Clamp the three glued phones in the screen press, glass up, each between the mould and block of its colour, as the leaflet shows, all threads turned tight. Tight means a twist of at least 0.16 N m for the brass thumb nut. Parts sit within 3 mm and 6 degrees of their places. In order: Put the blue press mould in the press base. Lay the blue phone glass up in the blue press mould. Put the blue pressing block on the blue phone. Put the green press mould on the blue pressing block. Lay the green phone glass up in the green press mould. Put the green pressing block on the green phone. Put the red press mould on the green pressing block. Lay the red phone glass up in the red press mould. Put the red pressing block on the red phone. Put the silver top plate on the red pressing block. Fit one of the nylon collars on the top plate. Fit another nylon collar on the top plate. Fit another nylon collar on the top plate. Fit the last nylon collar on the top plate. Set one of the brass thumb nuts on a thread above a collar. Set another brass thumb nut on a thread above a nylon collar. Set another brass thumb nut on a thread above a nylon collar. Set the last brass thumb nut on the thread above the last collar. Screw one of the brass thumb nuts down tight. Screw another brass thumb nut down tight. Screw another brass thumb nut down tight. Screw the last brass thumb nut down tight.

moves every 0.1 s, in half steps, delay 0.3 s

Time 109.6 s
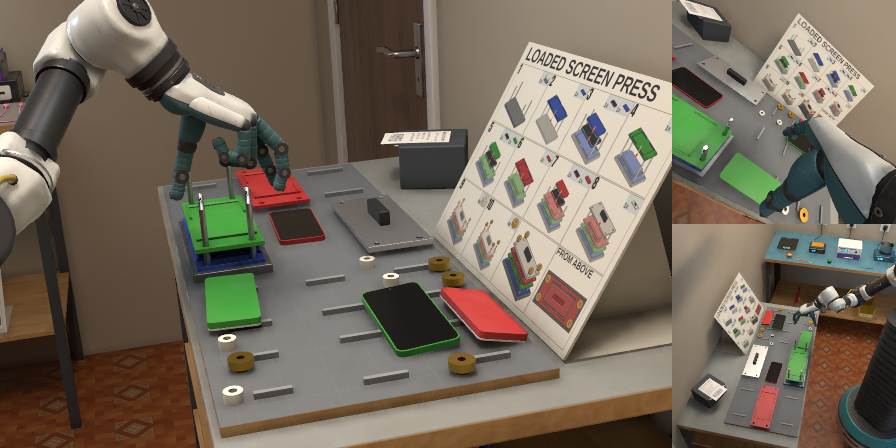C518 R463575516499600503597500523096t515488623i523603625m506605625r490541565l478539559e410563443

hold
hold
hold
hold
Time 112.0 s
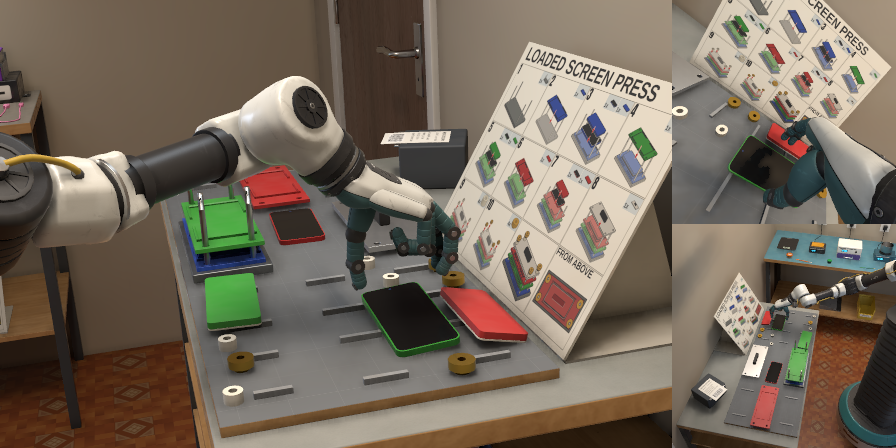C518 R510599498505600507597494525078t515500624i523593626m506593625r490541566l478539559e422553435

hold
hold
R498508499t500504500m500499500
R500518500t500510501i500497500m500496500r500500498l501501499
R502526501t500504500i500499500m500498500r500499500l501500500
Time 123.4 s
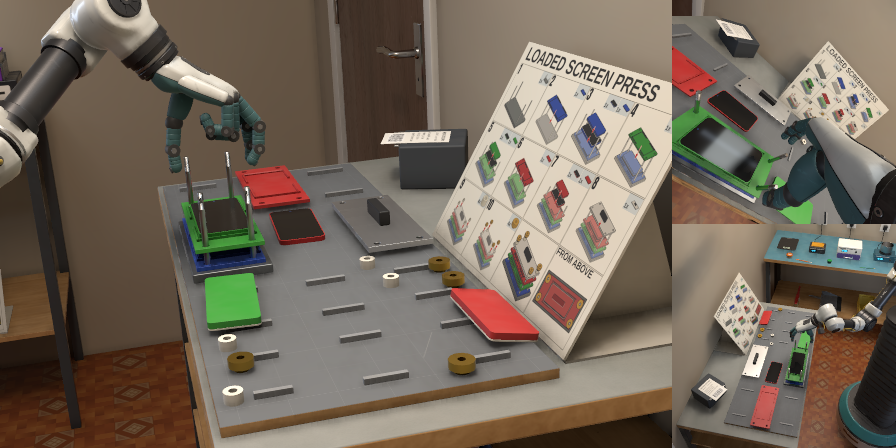C518 R454575549500600497597500525082t515498624i524595625m506595625r490540566l479539560e387564488

R512498410502506501500t500513500i500494500m500494499r500500498l500500498
R514498402503508499500t500500501i500499500m500499500r499500500l500500499
R514508402503508499500t500496500r500500501l500500501
R512524410502508501500r500500501l500500501
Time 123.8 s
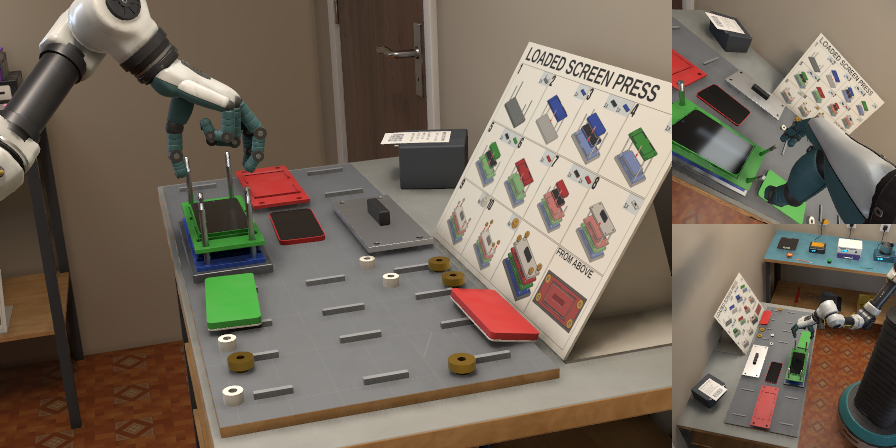C518 R456575540500600497598501522069t515505624i524589625m506589625r490540566l479539560e390567480

R509552435
R503576460502502501500
R499584482
R497576497
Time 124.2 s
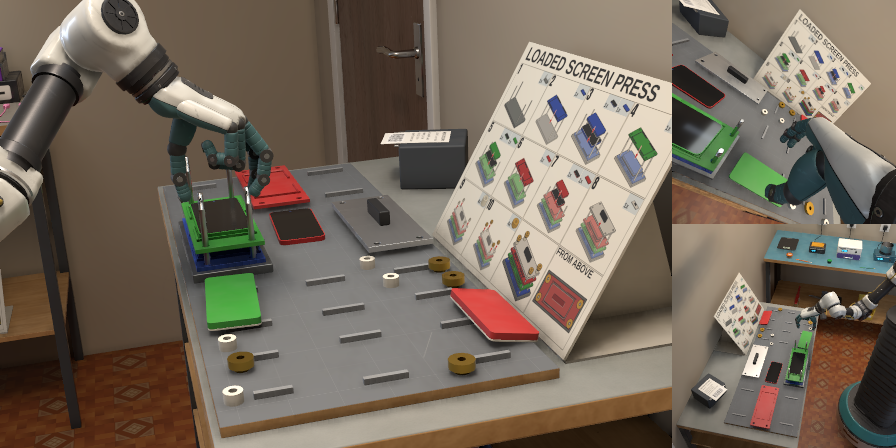C518 R459578520500600500599500517067t515506625i524588625m506588625r490540566l479539560e398571457

R497556501
R499534502
R499514502
hold
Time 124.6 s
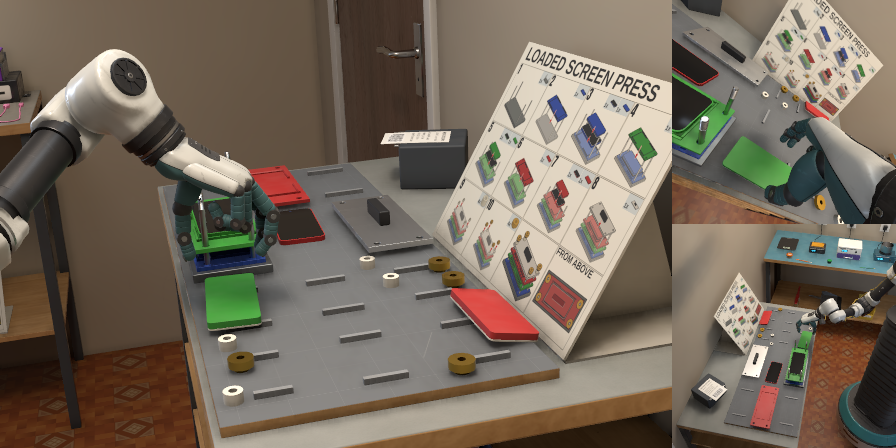C518 R460595514499600500599501516068t515505624i524588625m506588625r490540566l479539560e395573446

hold
hold
hold
hold
hold
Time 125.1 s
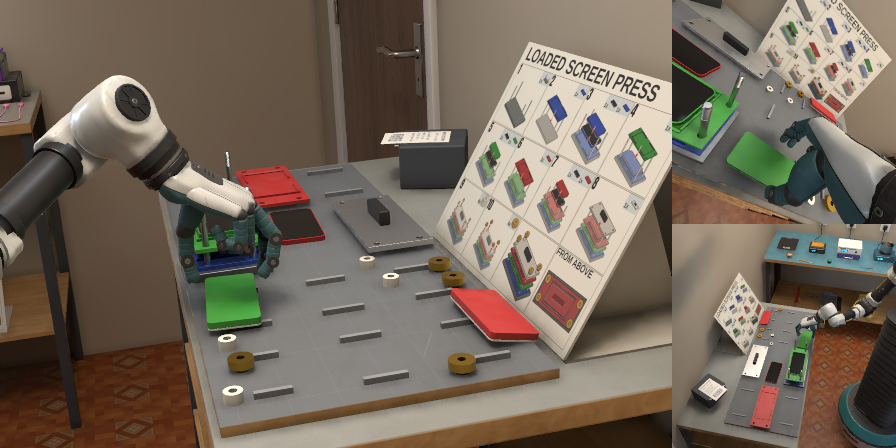C518 R460600514500600500599500516068t515505624i524588625m506588625r490540566l479539560e393574445

R497498501
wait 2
R499496502
hold
R497498501
R497508501
R497518501
R498526499
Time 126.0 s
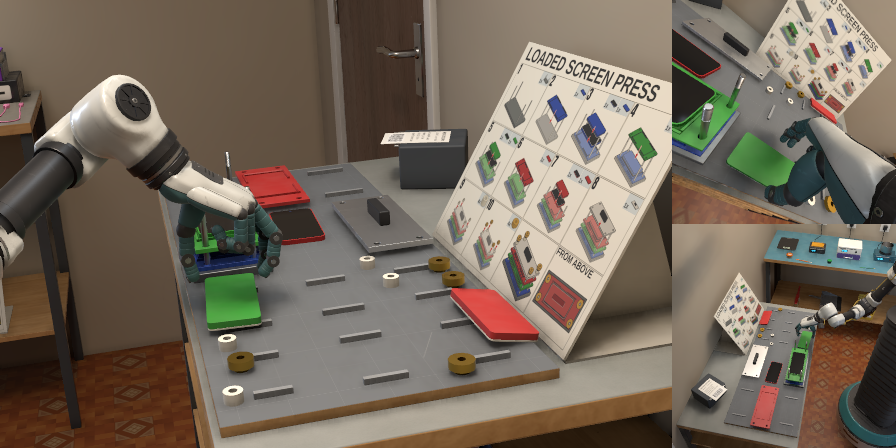C518 R460600515500600500599500516068t515505624i524588625m506588625r490540566l479539560e393574445

R498530499
R497526501
R497520501
hold
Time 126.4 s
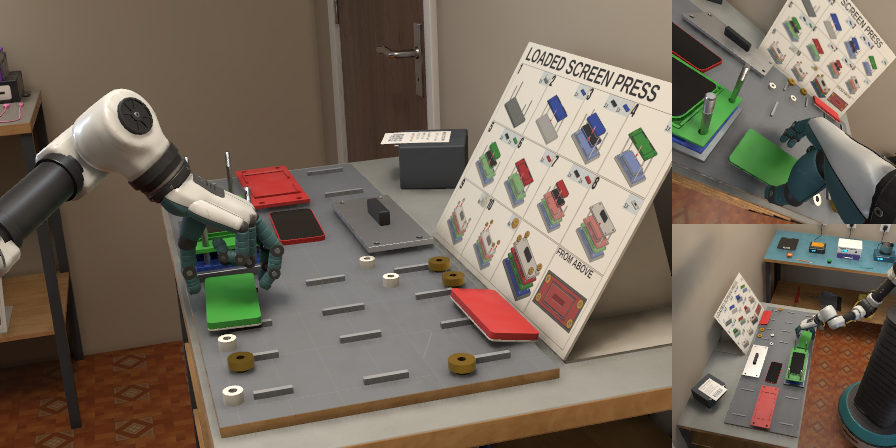C518 R460605515500600500599500516068t515505624i524588625m506588625r490540566l479539560e392575445

R498502499
hold
hold
hold
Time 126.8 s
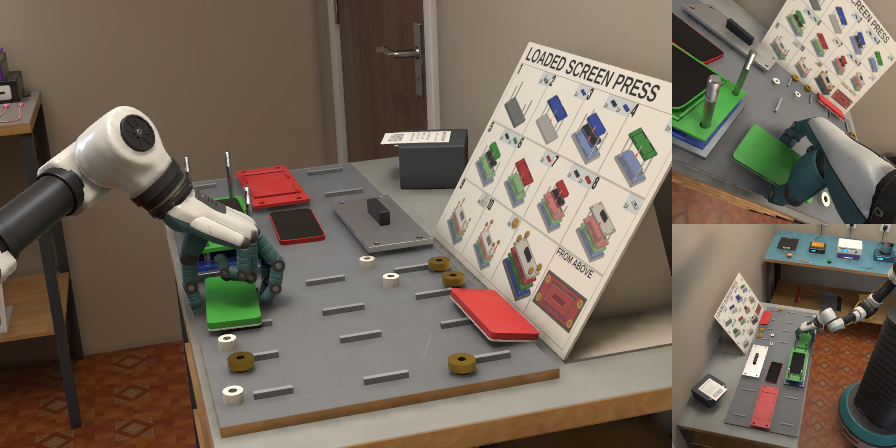C518 R460609515500600500599500516068t515505624i524588625m506588625r490540566l479539560e391575445

Rt500513500i500488500m500488500
Rt500504500i500498500m500498500
Rt500509500i500496500m500496499r500500498l500500498
Rt501514499i499495500m500496499r500500497
Rt501516499i499493500m500493499r500500497l501500497
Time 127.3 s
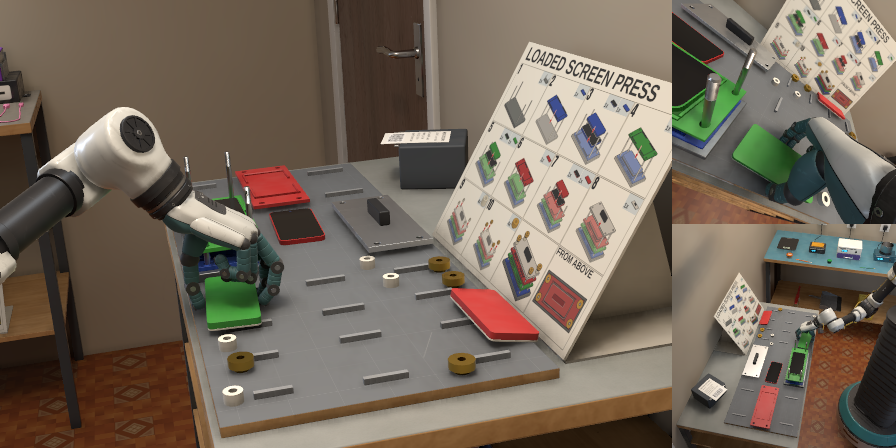C518 R460609515500600500599500516058t515510625i524583626m506583626r490540566l479539560e391575445

Rt501516498i499491499m500491498r500500497
Ri500490499r500500497l501501497
Rr500500497
Rm500492499r500500497l500500498
R497490501r500501497l500500498
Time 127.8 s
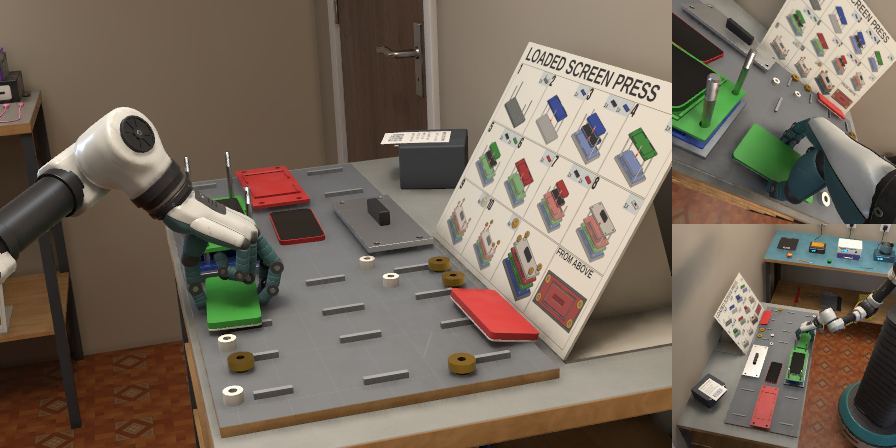C518 R460609515500600500599500516056t515512625i523583625m506583625r490540562l479539556e391575445

R497478501
R499458502r500501498l500501498
R500436500
R497414501
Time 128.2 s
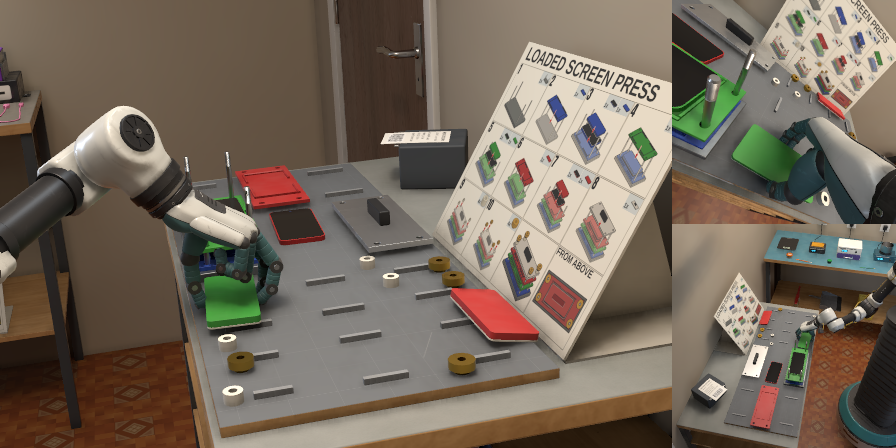C518 R460608515500600500599500516056t515511624i524582625m506583625r490541558l479540553e391575445

R497398503r499501499l500501499
R495398517
R492408542
R487430570498498499500
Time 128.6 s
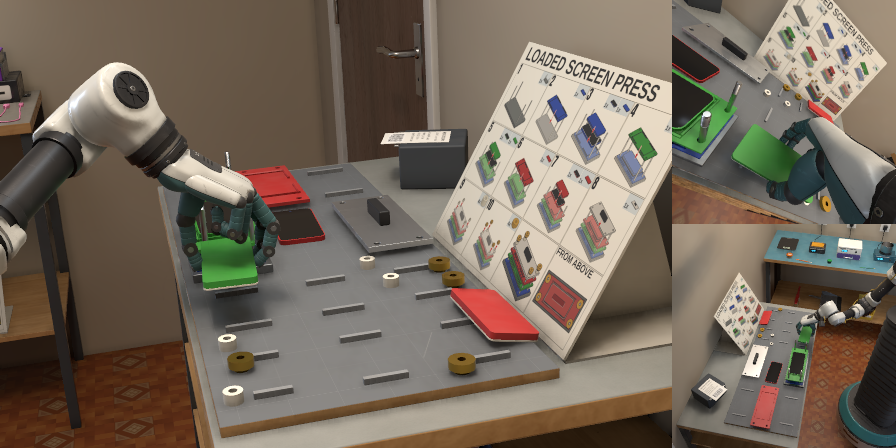C518 R460594515500600501599500516056t515511624i524582625m506583625r490541557l479541552e395574446

R482462592498496499500
R480484604500494500500
R479494606500494500500
R480496604500494500500
